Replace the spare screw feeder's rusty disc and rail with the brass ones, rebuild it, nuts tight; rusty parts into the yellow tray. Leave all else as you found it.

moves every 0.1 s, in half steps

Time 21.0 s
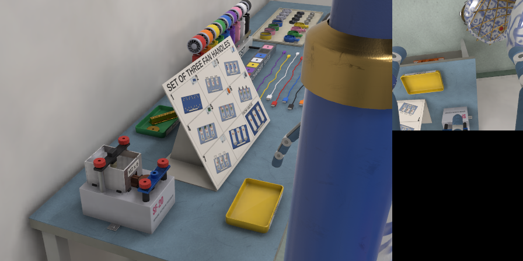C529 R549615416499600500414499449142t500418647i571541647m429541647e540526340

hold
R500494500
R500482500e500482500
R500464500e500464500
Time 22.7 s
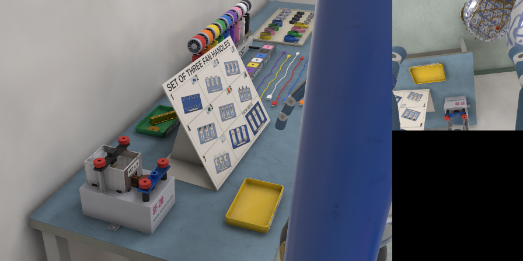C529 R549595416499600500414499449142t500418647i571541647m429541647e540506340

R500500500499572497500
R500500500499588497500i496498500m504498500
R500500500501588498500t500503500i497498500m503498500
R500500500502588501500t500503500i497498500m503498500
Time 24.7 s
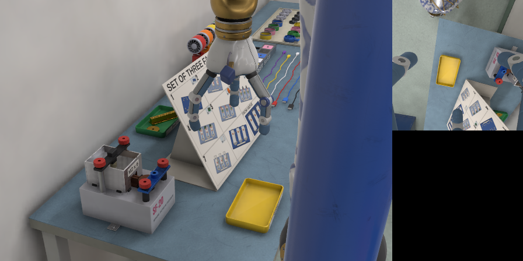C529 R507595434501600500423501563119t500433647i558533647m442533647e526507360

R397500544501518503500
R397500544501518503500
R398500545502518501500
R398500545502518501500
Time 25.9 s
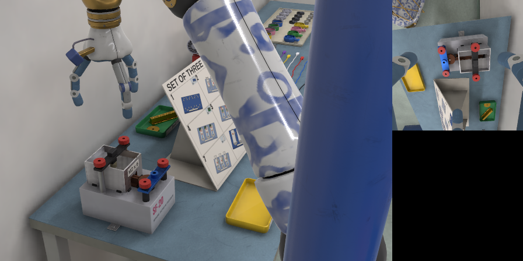C529 R453598457500600499448501585119t500433647i558533647m442533647e496528389

R500500500
hold
hold
hold
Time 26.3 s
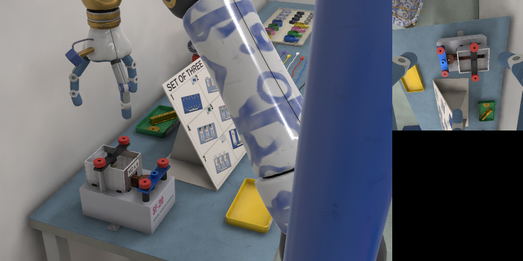C529 R453598457500600500448500585119t500433647i558533647m442533647e496528389

B501497502
B502489509
B504477520
B507465531
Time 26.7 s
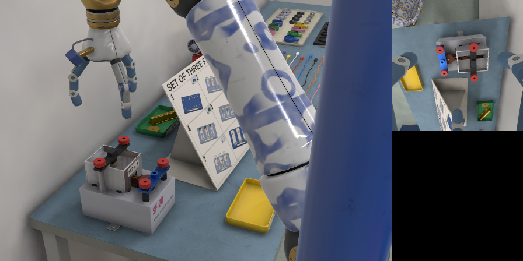C529 R453598457500600500446500584119t500433647i558533647m442533647e498528391

B510455540
B513446548
B514439553
B515435557
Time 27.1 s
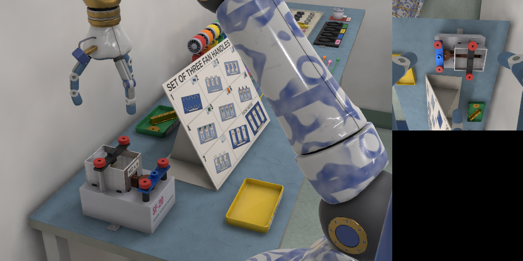C529 R453598460500600500435500576119t500433647i558533647m442533647e506528400

B516434558
B516435558
B515439554
B513445549
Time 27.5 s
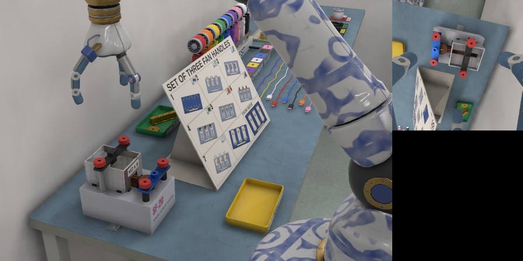C529 R452598464500600500423500564119t500433647i558533647m442533647e515528413

B511452542
B508461534
B506473524
B503485514
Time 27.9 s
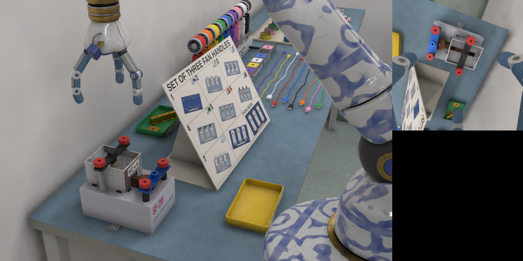C529 R452598467500600499417500556119t500433647i558533647m442533647e519528422

hold
hold
hold
hold
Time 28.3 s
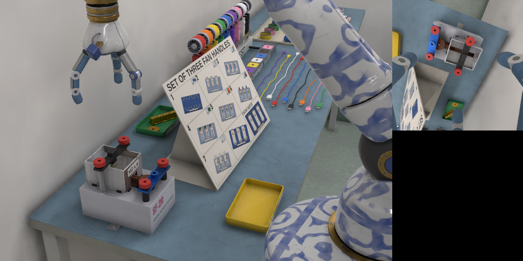C529 R451598466500600500417500555119t500433647i558533647m442533647e519528423

hold
hold
R501500514500536500500t500504500i498499500m502499500
R502502530502574501500t500509500i493496500m507496500
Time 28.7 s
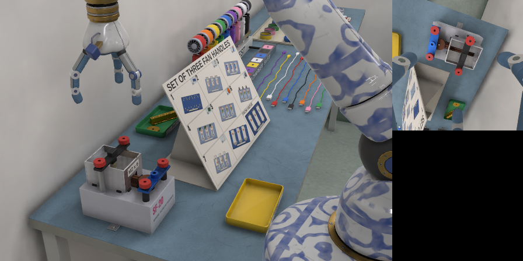C529 R451598467500600500422500562118t500433647i558533647m442533647e519529423

R501506537502592501500t500512500i490495500m510495500
R500508534502592501500i490494500m510495500
R502512535500592500500t500506500i490494500m510494500
R502516535502592501500t500504500i490494500m510494500
